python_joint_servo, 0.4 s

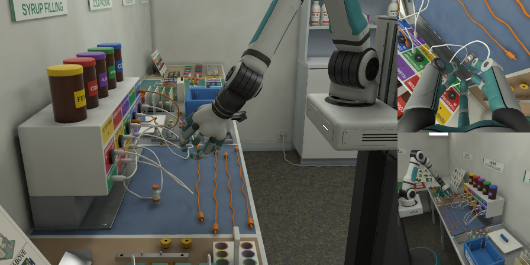R joints -39 22 120 -59 45 12, 535 189 988, 50 -38 -78, 35 91 -22, 33, tips 0 -24 147, 23 -7 146, 14 20 146, -14 20 146, -23 -8 146. Torso joints 697. Base. Camera 496 1192 1375, 2 -94 -33, -100 -2 -2
arm.servo_j([-0.682, 0.382, 2.089, -1.028, 0.793, 0.202])
arm.gripper.move(0.033)
arm.move_thumb(0.000, -0.024, 0.147)
arm.move_index(0.023, -0.007, 0.146)
arm.move_middle(0.014, 0.020, 0.146)
arm.move_ring(-0.014, 0.020, 0.146)
arm.move_little(-0.023, -0.008, 0.146)
torso.move(0.697)
base.move(0.000, 0.000, 0.000)

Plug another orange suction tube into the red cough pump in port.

arm.servo_j([-0.594, 0.384, 1.984, -0.463, 0.743, 0.448])
arm.move_thumb(0.000, -0.024, 0.146)
arm.move_index(0.024, -0.007, 0.147)
arm.move_middle(0.015, 0.020, 0.147)
